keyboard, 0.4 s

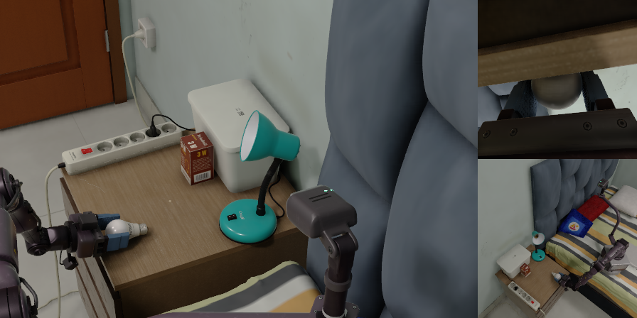R -251 1261 1270, 88 23 41, -43 0 90, 55. Camera 1260, 1 64 77, 100 -2 0

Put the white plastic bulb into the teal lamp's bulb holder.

> d27 r73 w10 k12 l2 x4
